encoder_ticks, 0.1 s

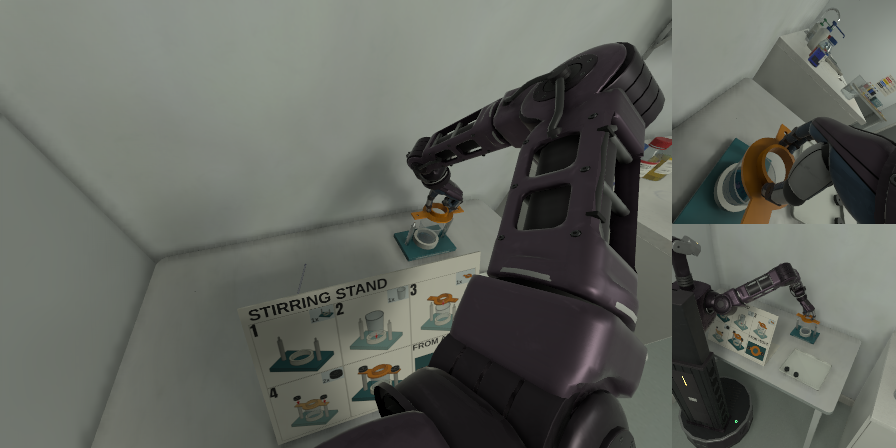R joints -40 128 -4 91 -88 67 -48, 385 -535 161, 0 0 -100, -40 -92 0, 48, tips 14 13 105, 20 75 107, 6 70 106, -9 35 47, -18 35 43. Torso joints 618. Base. Head -30 46. Camera 120 -44 591, 60 -35 -72, -50 -87 0
1598,3503,1999,3079,1047,2810,1501,48,14,13,105,20,75,107,6,70,106,-9,35,47,-18,35,43,618,0,0,2048,1706,2571

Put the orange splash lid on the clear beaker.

1592,3502,1999,3083,1039,2802,1510,33,14,27,102,19,75,108,5,56,102,-8,35,48,-18,34,43,618,0,0,2048,1706,2571
